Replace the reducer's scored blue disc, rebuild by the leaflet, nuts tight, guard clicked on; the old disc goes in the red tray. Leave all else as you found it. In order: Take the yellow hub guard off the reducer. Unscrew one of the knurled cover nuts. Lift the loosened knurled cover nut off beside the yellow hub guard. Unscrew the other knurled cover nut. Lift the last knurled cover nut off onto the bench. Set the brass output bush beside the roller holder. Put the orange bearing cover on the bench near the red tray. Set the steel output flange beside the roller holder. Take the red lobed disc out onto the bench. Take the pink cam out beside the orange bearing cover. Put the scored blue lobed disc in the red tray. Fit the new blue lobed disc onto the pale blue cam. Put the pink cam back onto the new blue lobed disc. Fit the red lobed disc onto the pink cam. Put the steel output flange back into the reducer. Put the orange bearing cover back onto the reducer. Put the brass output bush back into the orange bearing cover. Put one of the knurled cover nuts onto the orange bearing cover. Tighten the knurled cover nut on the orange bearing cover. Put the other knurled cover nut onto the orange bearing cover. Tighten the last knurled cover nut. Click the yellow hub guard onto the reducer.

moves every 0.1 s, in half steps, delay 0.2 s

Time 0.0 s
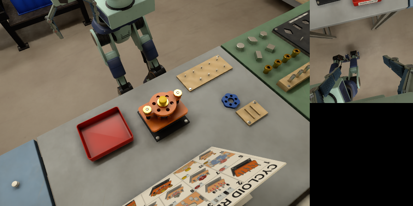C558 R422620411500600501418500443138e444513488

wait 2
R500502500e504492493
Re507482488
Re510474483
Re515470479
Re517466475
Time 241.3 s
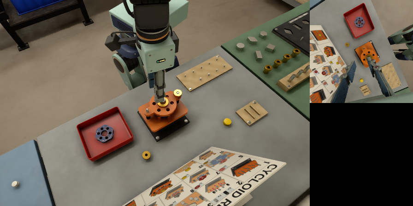C558 R495611328500600501462499592042e493499408

R472574428499424502500
R472580433499422502500
R476588445497420501500
R481592457497420501500
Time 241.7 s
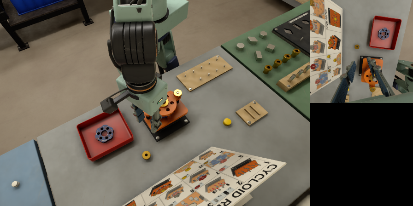C558 R489628312500600501417499556042e489508388

R488590472497428501500e464552447
R495584485497438501500
R497560494497456501500
R499540497498474499500
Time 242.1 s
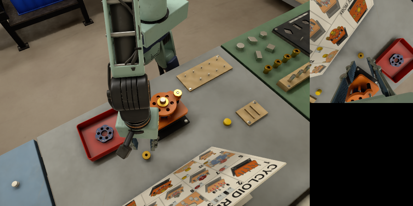C558 R485648304500600501400500503042e482521373

R501526498498488499500
R499520502
hold
R500502500
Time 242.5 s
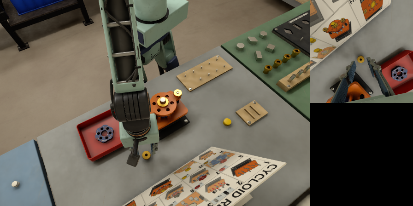C558 R485657303500600500401500485042e479526368

hold
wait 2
R502510501
R503520502502500501500
R502526501
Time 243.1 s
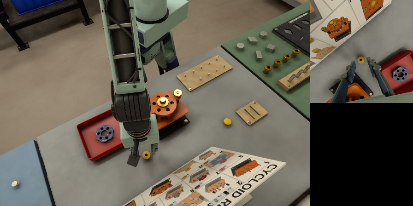C558 R485657303500600500401500485042e479527367

R503530499
R502524501
R500514500500500500460
R500508500500500500460
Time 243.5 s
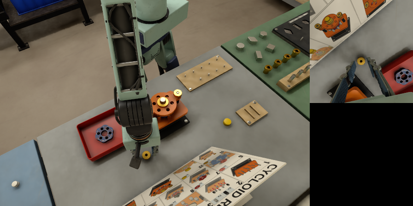C558 R486663303500600501401500485042e479530365

R500504500498500499460
hold
hold
hold
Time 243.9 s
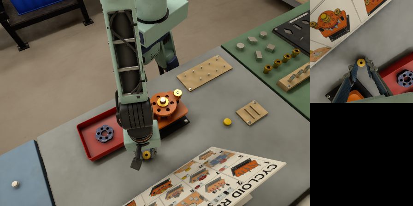C558 R486665303500600500401500485028e479531364

hold
hold
R500494500500496500500
R500486500501488503500
R500474500501470503500
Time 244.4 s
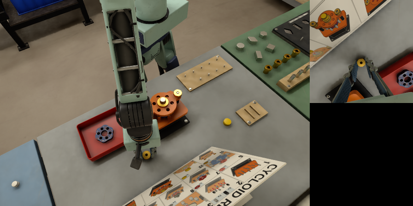C558 R486665303500600500401500484027e479531364

R500462500500448500500
R499452502500428500500
R500446504500416500500
R501446510502414501500
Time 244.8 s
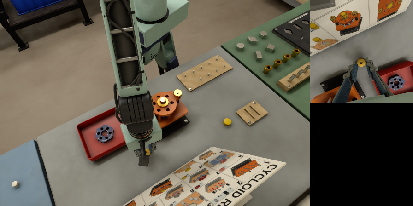C558 R486658303500600500410499456027e478528367

R501450514502412501500
R501452522502412501500e466480531
R500456528503412499500
R502460533503412499500
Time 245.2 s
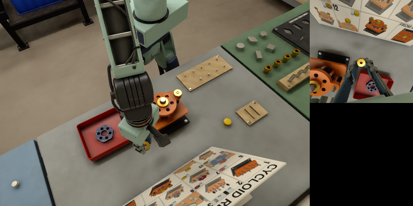C558 R486647306499600499458499409027e472522373

R503464539502412501500
R502466545502412501500
R502470548502414501500
R501472549502412501500
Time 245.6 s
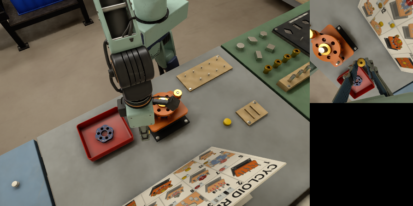C558 R486638314500600500524500403027e465517381

R503470550503412499500e474482545
R502470552503412499500e471484546
R501472549502414501500e477484544
R502484540502418501500
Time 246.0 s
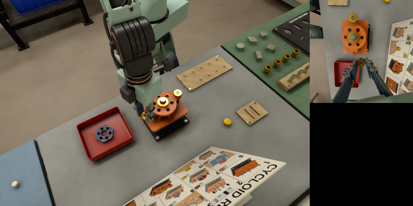C558 R487631325500600500579500439027e461512392

R502498529503426499500
R500510516503446499500
R500516507503466499500
R500520500500484500500
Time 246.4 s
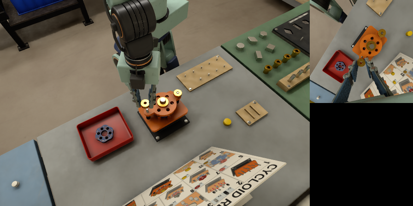C558 R487628333500600500600500494027e456510399

R501518498
R500510500500500500500
hold
hold
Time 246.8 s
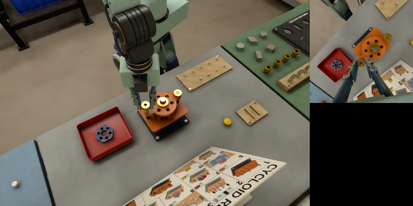C558 R487632333500600500600500505027e453512397

hold
hold
R503502499500492500500
R505506499500482500500
R506508497500480500500
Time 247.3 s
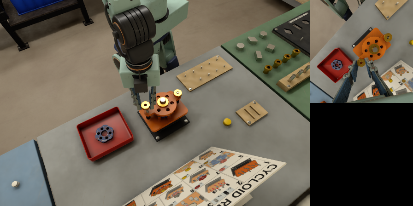C558 R487632333500600500600500506027e453512397

R504508498500484500500
R503508499
R500510500
hold
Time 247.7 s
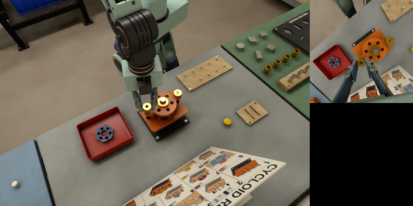C558 R488634332500600500598500518027e452514395

hold
hold
R500504500
R500508500
R500510500
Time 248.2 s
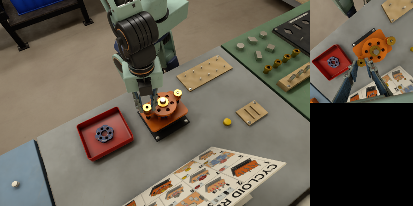C558 R488635333500600500598500518027e452514395

R500510500
hold
hold
R502504501500544500500
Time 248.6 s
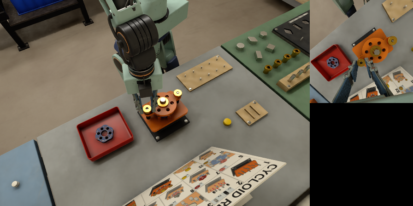C558 R488637332500600500598500518027e451515393

R502504501500588500500
R502504501500604500500
R503504499498604499500
R503504499498604499500
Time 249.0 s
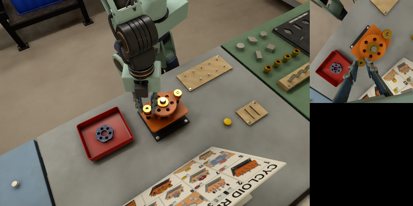C558 R488637332500600500599500486027e455513394

R504504500498604499500e535488499
R504504500498606499500
R505504499498606499500
R505504499498604499500
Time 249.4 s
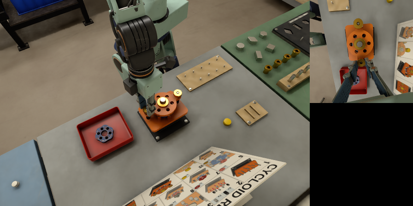C558 R487637333500600500560501420027e464509394

R506504497498604499500
R506504497498604499500
R506504497497604498500
R505504496497606498500e525494501
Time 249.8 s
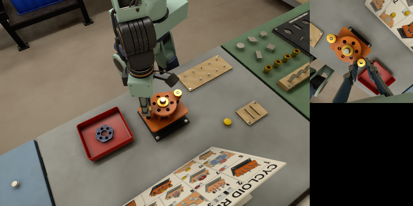C558 R487637333499600501485501401027e472507394

R506502494497606501500
R506502494497604501500
R506502494497604498500
R504502493497604498500
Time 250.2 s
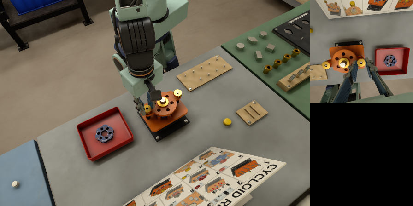C558 R487637333500600501419500442027e478505394

R504502493498604499500
R504502493498604499500e517500498
R504502493496606500500
R504502493496604500500
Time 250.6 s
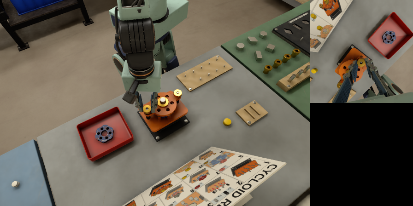C558 R488637333500600501401499517027e484504394

R502502492498604499500
R501502494498606499500
R501502494497604498500
R501502494497604498500
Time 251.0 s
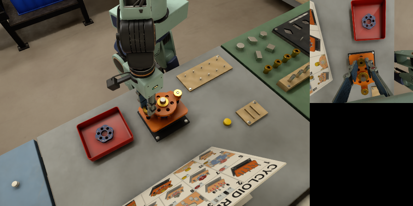C558 R488637333500600501452499588027e490504394

R503502495497604501500
R502502497497606501500e519500499
R502502497498606499500
R502502497498604499500
